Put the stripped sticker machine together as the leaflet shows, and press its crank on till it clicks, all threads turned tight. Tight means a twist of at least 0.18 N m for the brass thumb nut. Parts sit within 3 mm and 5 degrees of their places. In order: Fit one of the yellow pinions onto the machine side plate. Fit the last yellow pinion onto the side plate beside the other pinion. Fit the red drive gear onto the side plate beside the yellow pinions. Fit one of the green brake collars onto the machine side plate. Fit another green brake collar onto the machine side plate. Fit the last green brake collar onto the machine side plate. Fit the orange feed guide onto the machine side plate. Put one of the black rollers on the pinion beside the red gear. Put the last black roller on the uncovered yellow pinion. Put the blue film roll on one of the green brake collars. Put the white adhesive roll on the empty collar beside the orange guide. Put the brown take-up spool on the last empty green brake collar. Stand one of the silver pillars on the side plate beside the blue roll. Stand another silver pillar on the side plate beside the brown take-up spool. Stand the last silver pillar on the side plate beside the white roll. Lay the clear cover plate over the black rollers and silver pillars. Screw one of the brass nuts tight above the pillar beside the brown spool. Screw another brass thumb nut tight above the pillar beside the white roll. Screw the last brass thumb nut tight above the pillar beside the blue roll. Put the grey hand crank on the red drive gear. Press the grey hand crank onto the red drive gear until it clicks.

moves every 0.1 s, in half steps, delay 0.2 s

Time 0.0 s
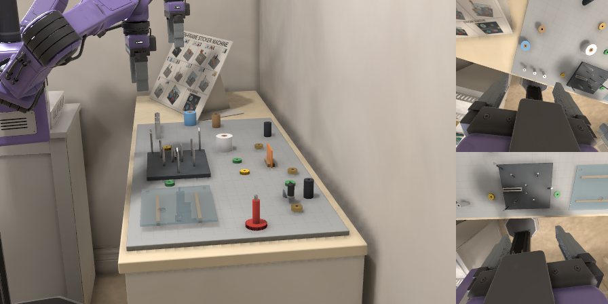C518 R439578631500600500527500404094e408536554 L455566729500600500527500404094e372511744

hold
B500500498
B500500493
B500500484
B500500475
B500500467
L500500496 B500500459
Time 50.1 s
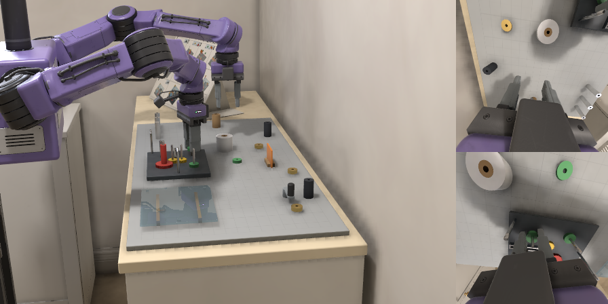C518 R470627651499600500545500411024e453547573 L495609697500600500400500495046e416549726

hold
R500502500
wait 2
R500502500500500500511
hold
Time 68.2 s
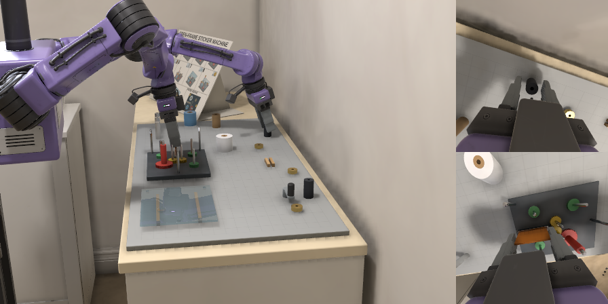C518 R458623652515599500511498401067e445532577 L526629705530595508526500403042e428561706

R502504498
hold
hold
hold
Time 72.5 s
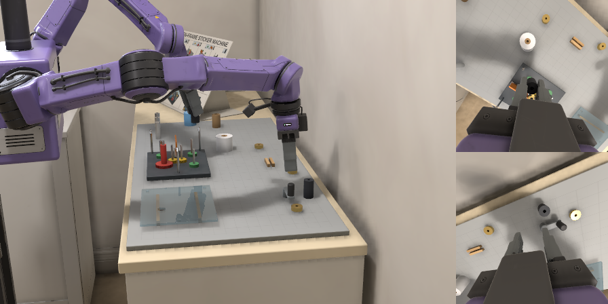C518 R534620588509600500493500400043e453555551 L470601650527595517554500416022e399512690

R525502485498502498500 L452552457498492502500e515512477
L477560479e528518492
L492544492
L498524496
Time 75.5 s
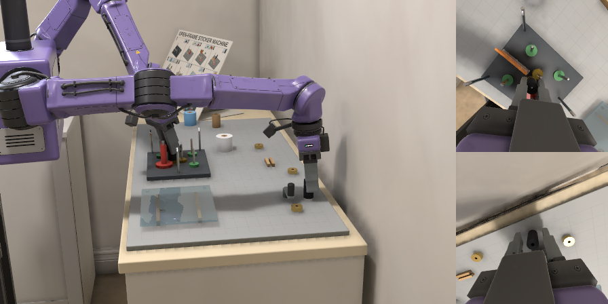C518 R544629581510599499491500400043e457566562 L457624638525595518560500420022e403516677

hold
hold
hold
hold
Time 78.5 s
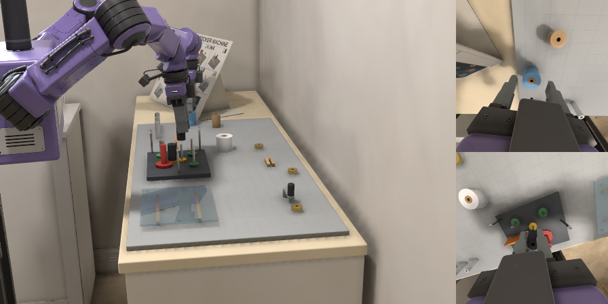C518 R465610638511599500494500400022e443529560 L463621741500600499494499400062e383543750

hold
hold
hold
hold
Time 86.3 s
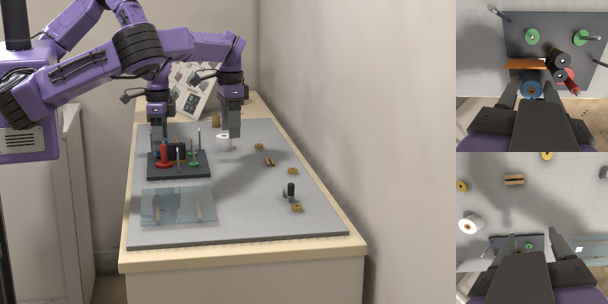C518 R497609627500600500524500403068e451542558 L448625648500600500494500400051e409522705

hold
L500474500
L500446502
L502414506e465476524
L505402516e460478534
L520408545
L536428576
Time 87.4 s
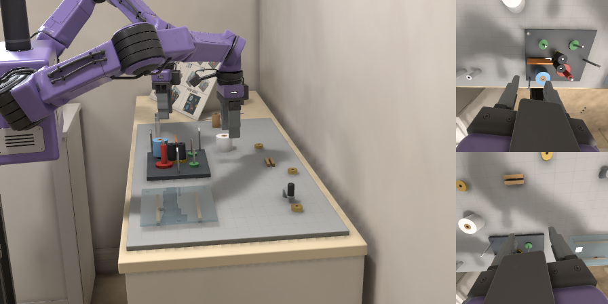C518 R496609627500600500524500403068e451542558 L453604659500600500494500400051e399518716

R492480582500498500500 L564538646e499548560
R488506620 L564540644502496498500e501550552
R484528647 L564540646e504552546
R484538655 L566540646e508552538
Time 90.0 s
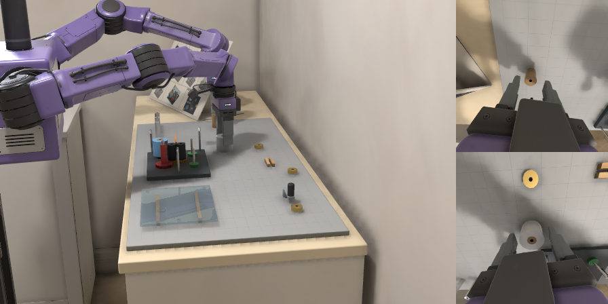C518 R492629672500600500525500403068e448560602 L485621732500600500498500400048e404544738

hold
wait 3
R500500500500500500470
hold
hold
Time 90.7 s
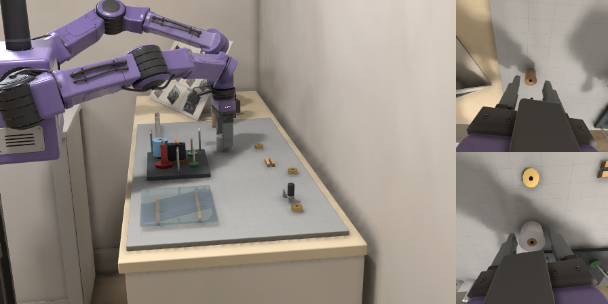C518 R492630672500600500525500403068e448560602 L485621732500600500498500400048e404544738

R500500500
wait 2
R500474500
R496446496e501474488
R489412489e501452474
R475398477e504436456
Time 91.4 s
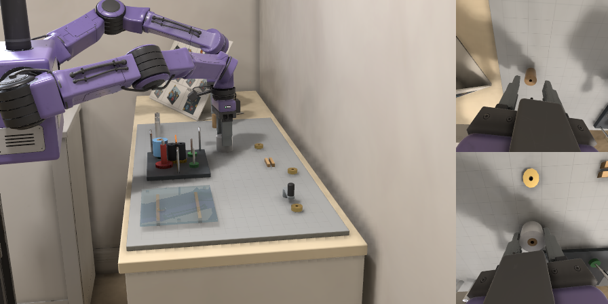C518 R492629672500600500525500403047e448560602 L485621732500600500498500400048e404544738

R454392458e504416428
R433398436500496502500
R414414417500494502500
R405438409500494502500e488420381
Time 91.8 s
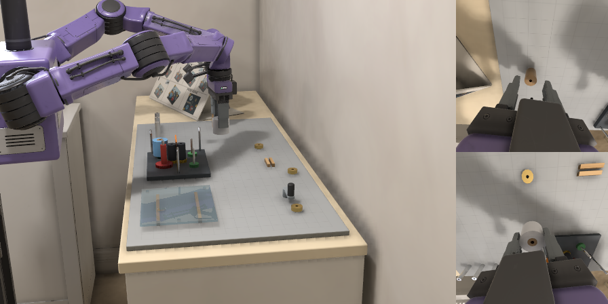C518 R489613669501600500525500403047e448550595 L485621732500600500498500400048e404544738

R416478419e491452401
R437518443
R464546468498498504500
R483554485
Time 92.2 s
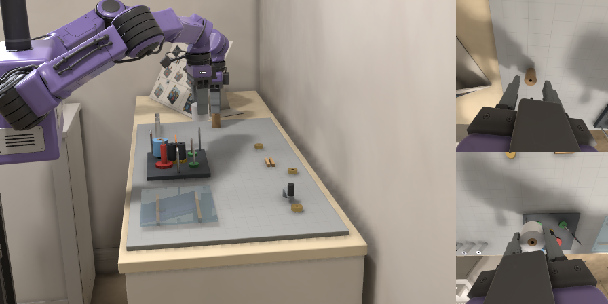C518 R474601655501600501528501404047e447535575 L485621731500600500498500400048e404545738

R494540494
R498520496500500500500
hold
R498500500
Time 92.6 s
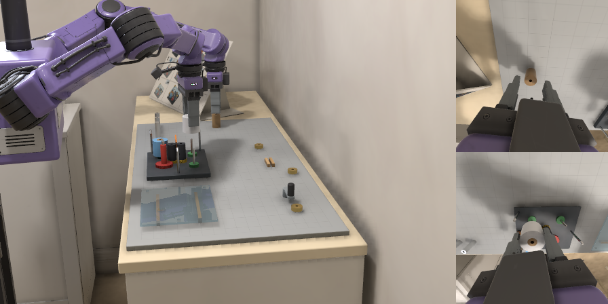C518 R470609651499600500529500404047e448537571 L485621732500600500498500400048e404545738

hold
hold
hold
hold
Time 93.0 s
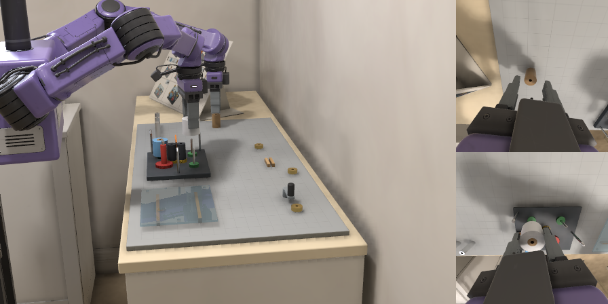C518 R469610650500600500528500404047e448537571 L485621731500600500498500400048e404545738

hold
R500510500 L500520502
R500522500 L500540506
R500528500 L500550506
R500526500e508514500 L502542504
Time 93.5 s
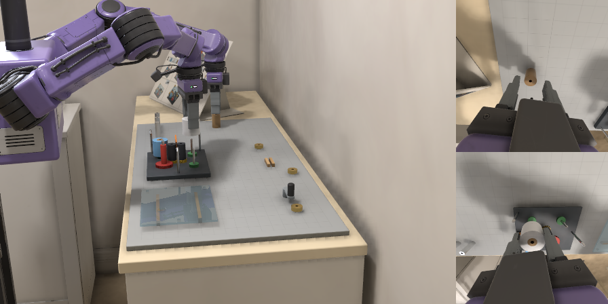C518 R469611651500600500528500404047e448537571 L485623732500600500498500400048e404545738

Re506512498 L500526500
hold
hold
R500500500 L500500500
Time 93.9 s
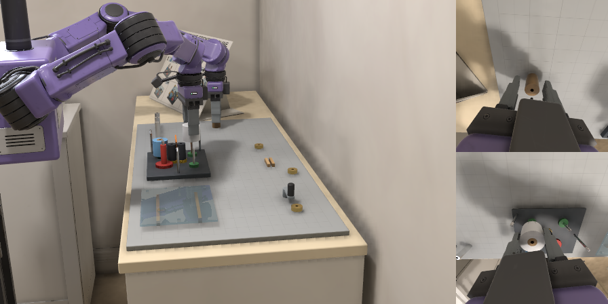C518 R469615651500600500529500404047e450539572 L485630732500600500498500400048e405548738

hold
R500504500
R500524500
R500546500
R500554500
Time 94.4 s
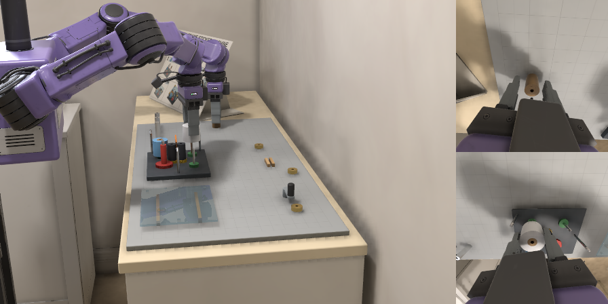C518 R469615651500600500528500404047e450539572 L485630732500600500498500400048e405548738

R500546498
R500526500
R500512500
R500502500
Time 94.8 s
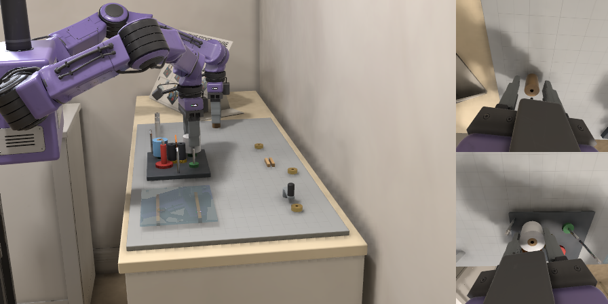C518 R469623651500600500528500404047e451542573 L485630732500600500498500400048e405548738

hold
hold
R500500500500500500511 L500500500500500500469
hold
hold
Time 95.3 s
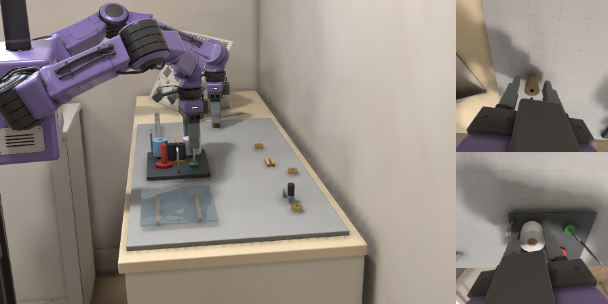C518 R469624651500600500528500404047e451543573 L485630732500600500498500400048e405548738

hold
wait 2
R500474500e498494494 L500470496
R500448496e493482488 L499440486
R501416486e485466475 L494412454
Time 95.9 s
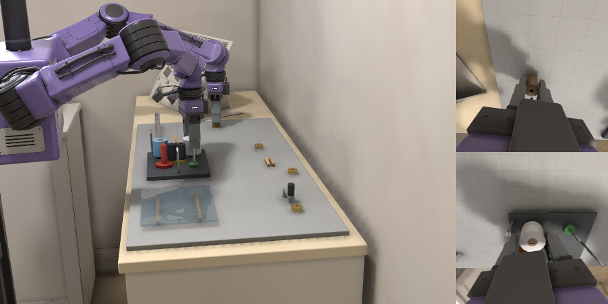C518 R469624651500600500528500404058e451543573 L485630732500600500498500400026e405548738

R502408466500502500500e480460461 L486410417
R508420426500504500500e478462427 L481426375
R514446387500506500500e476474395 L478446349500502502500
R518468357500508500500e473490370 L477462333
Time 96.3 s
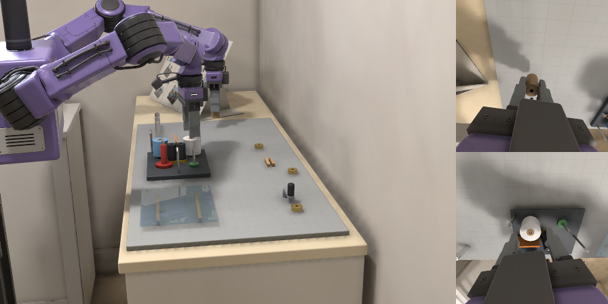C518 R470613649500600500528500404058e449538569 L484618726501600500498500400026e403542736

R520480345500510500500e465502364 L477468329500502502500e519460441
R518486341498510500500e457512366 L475470328500502500500e522462433
R518488341498510502500e449520371 L475470330e524466425
R516488343498510502500e442528377 L475468330498502500500e524468417
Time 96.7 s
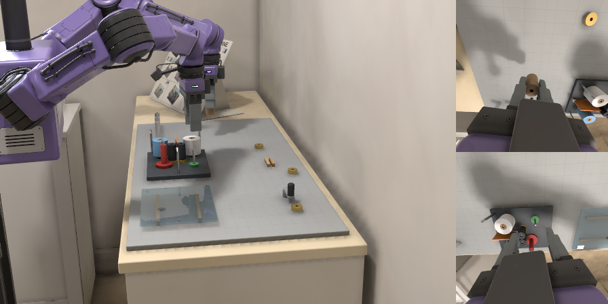C518 R473605628500600501524501403058e445535549 L481610700500600501497500400026e405533728

R518488343498510502500e438536385 L477468329498502500500e525472411
R518488341498508500500e434542392 L475468328e525476403
R518488341498508500500e431548402 L475470330500502500500e523482397
R518490343498508500500e431554412 L477472333498502500500e520490393
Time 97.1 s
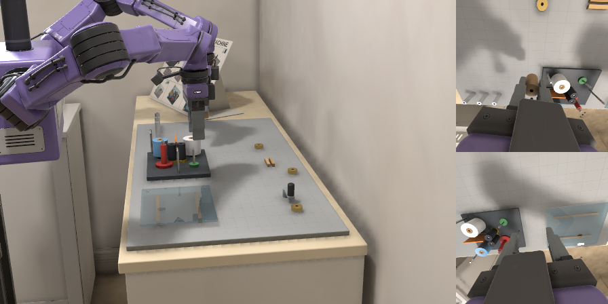C518 R476603601500600501518501402058e436540527 L477605670500600501496501400026e409527714

R518496351498510500500e436558426 L476482341498504500500e520500395
R514516385e453554447 L481508371e519510413
R510532426 L487536407e519520437
R504534466 L495556450
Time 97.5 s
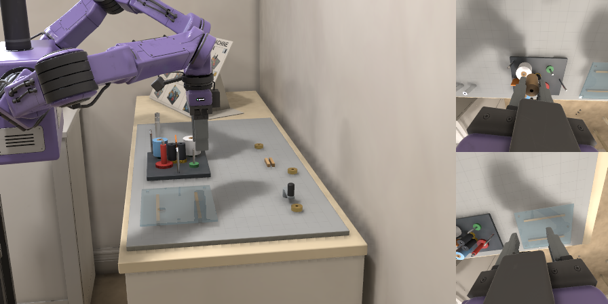C518 R480601574500600501514501401058e424549511 L473600641500600501495501400026e413525696

L497560478
L500542496
hold
hold
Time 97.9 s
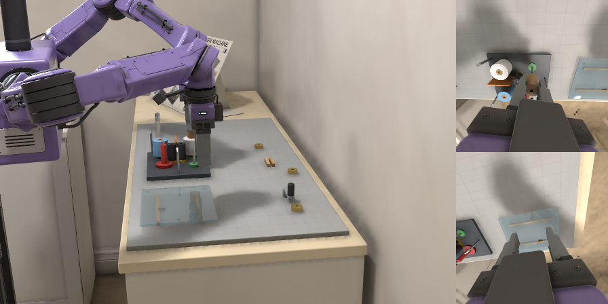C518 R481605565500600501512501401058e420555507 L472606629500600500494500400026e416528687

hold
hold
hold
hold
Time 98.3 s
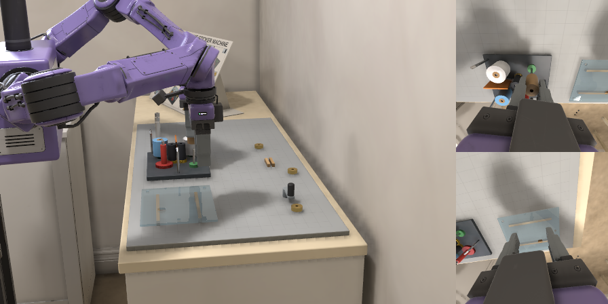C518 R481605565500600500512500401058e420554507 L471610629500600500494500400026e417529687

L498500500
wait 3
L502510500
L502522500
L502528500
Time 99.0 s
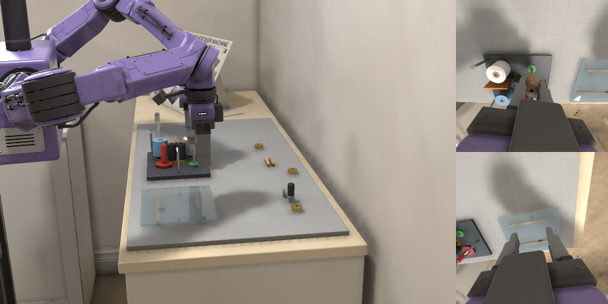C518 R481605565500600500512500401058e420554507 L471610629500600500494500400026e417529687

L500526500
hold
hold
hold
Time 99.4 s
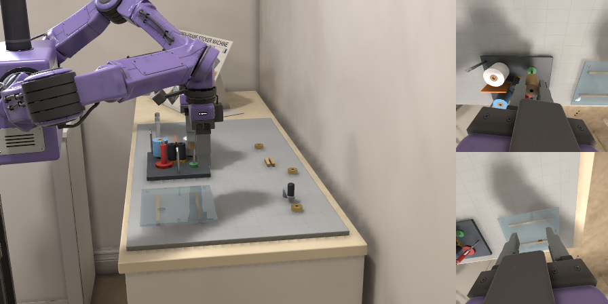C518 R481605565500600500512500401058e420554507 L472614629500600500494500400026e418530686

L500500500
hold
L500504500
L500524500
L500546500
L500556500e516524497
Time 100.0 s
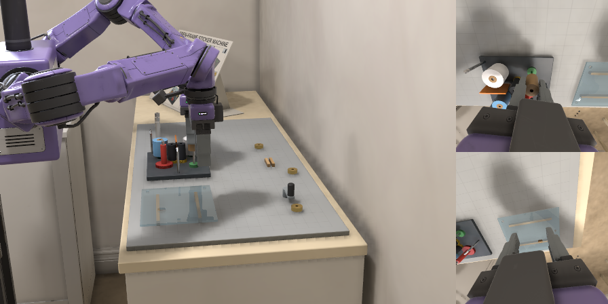C518 R481605565500600500512500401058e420554507 L472615629500600500494500400026e418531686

L500546500e514522499
L500528500
hold
hold
